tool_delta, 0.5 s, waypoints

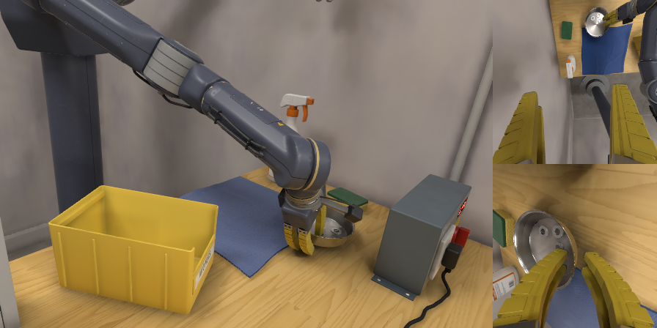R 170 418 653, 25 88 41, -46 48 -75, 26. L 150 -68 951, 0 100 0, -63 0 -78, 110. Camera 439, 3 37 93, 100 -9 0

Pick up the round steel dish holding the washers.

R500500500500500500474 L500500500
